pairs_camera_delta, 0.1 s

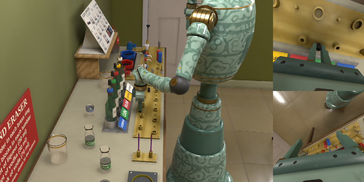R 368 -450 2237, 0 87 49, -41 45 -80, 110. L 20 94 1821, -1 87 49, -7 49 -87, 15. Base. Camera 1011, 1 -87 -50

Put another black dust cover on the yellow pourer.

R: position x=+0 y=+0 z=+0 | L: position x=+0 y=-7 z=-4 grip=-6 | base forward=+0 left=+0 turn_left=+0.0
